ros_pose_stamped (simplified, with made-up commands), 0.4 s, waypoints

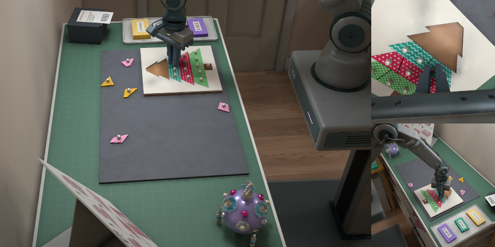R 525 -149 36, 0 0 -100, 72 -69 0, 9. Camera 600 1119 924, -7 -74 -67, -100 7 3
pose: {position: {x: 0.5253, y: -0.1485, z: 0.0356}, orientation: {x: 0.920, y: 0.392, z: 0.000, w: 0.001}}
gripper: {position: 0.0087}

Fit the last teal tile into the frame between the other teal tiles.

pose: {position: {x: 0.5253, y: -0.1486, z: 0.0336}, orientation: {x: 0.920, y: 0.392, z: 0.000, w: 0.001}}
gripper: {position: 0.0057}
